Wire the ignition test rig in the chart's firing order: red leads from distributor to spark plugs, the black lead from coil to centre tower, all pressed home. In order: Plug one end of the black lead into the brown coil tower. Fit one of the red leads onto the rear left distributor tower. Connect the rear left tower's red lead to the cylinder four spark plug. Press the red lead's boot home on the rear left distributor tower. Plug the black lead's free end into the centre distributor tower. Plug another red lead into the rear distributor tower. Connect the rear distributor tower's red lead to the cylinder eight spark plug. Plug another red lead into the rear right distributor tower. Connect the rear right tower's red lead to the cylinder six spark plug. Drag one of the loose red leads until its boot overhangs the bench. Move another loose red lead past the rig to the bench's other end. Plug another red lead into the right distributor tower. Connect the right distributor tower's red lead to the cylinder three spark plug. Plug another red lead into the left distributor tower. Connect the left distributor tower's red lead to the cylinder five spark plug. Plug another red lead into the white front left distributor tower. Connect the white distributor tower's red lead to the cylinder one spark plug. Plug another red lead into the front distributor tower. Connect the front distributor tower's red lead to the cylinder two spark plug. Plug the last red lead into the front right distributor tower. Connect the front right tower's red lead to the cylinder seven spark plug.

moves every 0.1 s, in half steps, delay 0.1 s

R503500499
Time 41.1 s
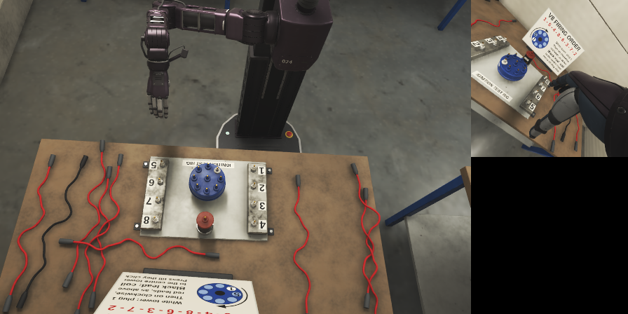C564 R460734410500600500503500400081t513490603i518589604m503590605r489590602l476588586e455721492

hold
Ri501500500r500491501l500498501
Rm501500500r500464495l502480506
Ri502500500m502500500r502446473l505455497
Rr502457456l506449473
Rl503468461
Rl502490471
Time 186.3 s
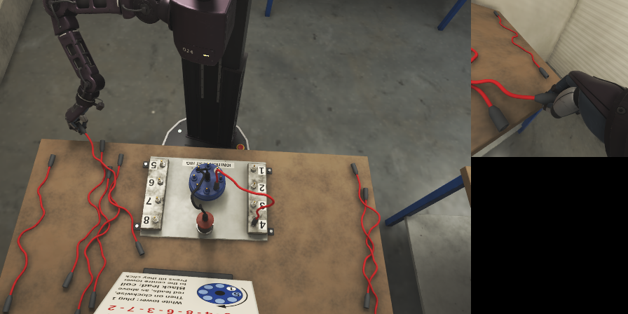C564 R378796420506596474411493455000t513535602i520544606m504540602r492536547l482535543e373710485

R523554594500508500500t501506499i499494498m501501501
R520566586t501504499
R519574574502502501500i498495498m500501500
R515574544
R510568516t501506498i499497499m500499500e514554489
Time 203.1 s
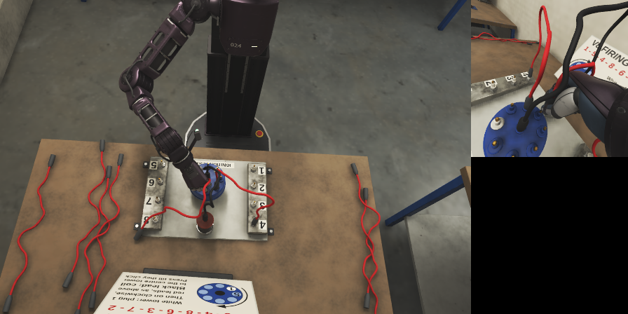C564 R496764355531594511549494413008t511530604i517549607m500552608r492534555l482533550e436733427

R504512502
R504522502
R504526502
R504520502
R503516503
R501516503
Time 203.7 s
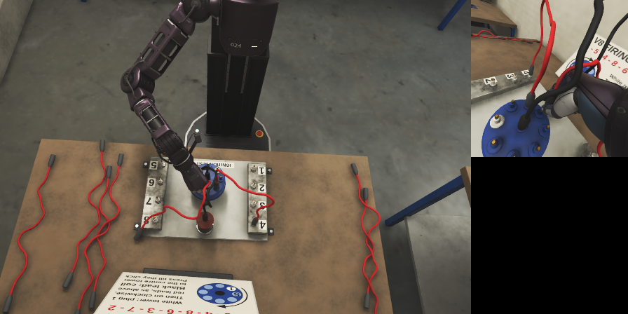C564 R496768355531594510549493413008t511530604i518549607m500552608r492534555l482533550e437735427

R501516503
hold
R504516502
R504518500
hold
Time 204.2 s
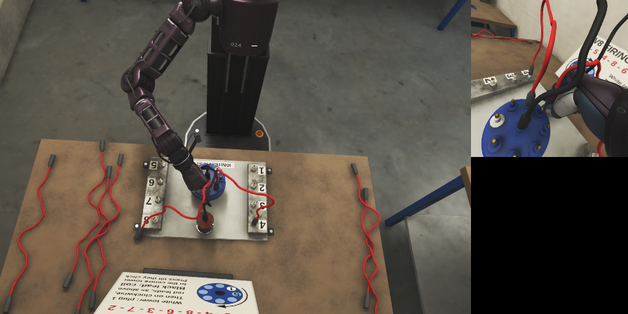C564 R496768355531594509549493413008t511530604i518549607m500552607r492534555l482533550e437735427

hold
hold
R483488494
R460464491
R439456484
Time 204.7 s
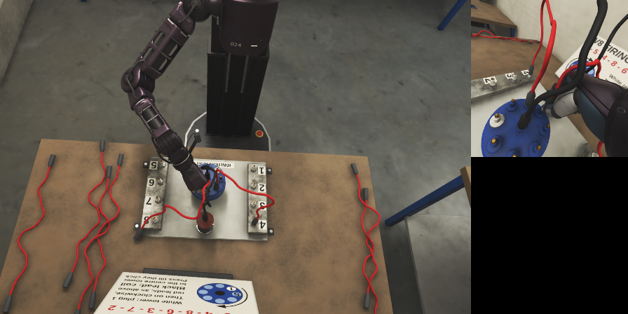C564 R495768355531595510549493413008t511531604i518549607m500553608r492534555l482533550e437735427

R431466487
R437476489
R451484491
R470490493
R486494496
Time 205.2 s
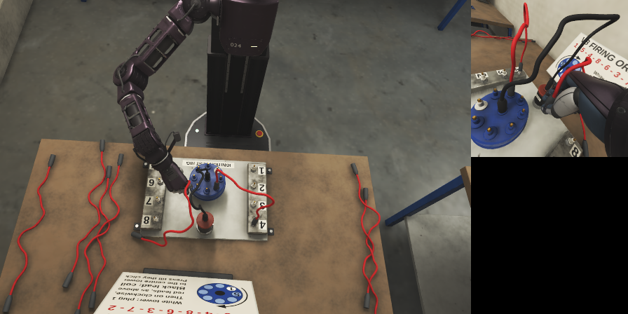C564 R480761351531594511549494413007t511531604i518549607m499553608r492534555l482533550e432729428

R498498499
R502500501
hold
hold
R504500502
